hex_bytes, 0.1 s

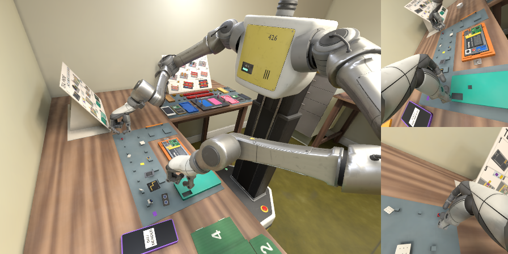R -289 489 673, 0 99 -14, -98 -3 -18, 1, tips 18 38 122, 19 64 123, 7 47 80, -11 43 71. L 4 475 390, 0 100 0, 86 0 -51, 2, tips 17 -37 122, 19 -65 124, 7 -47 80, -11 -44 71. Base. Camera 528, 4 54 84, 100 -7 0

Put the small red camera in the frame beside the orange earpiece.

7FD7FF84D81C802758FD0800800800800800800800800800800800800800800800800800800FA1800800800800800800800800800800800800800800800
